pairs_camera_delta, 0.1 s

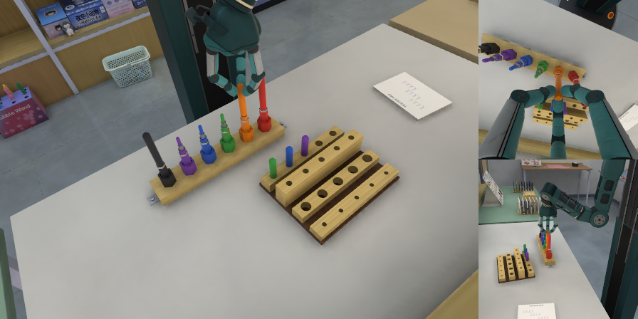R 1 -141 606, 11 64 76, 92 -36 17, 11, tips 0 -14 152, 12 7 152, -12 7 152. Camera 546, -11 -63 -77

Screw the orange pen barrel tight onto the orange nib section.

position x=+0 y=+0 z=+0 rotation rx=+0.1 ry=+0.4 rz=+0.2 grip=+3 thumb thumb_x=+0 thumb_y=-2 thumb_z=-1 index index_x=+0 index_y=+0 index_z=+0 middle middle_x=-1 middle_y=+1 middle_z=-1
